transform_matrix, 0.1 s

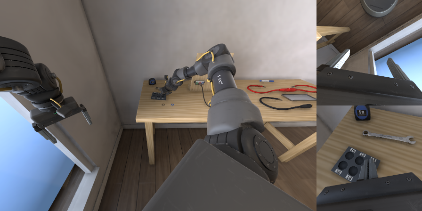R 624 -660 40, 64 -32 -70, -30 -94 16, 2. L 527 -19 192, 0 0 -100, 0 100 0, 110. Camera 110 -62 519, 54 -56 -62, -72 -70 0
right matrix: 0.709 -0.297 0.639 0.624 -0.109 -0.942 -0.317 -0.660 0.697 0.155 -0.700 0.040; gripper: 0.002
left matrix: -1.000 -0.001 -0.002 0.527 -0.001 1.000 0.001 -0.019 0.002 0.001 -1.000 0.192; gripper: 0.110

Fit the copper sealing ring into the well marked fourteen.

right matrix: 0.718 -0.298 0.629 0.623 -0.074 -0.931 -0.358 -0.666 0.692 0.211 -0.691 0.037; gripper: 0.005
left matrix: -1.000 -0.001 -0.001 0.527 -0.001 1.000 0.001 -0.019 0.001 0.001 -1.000 0.192
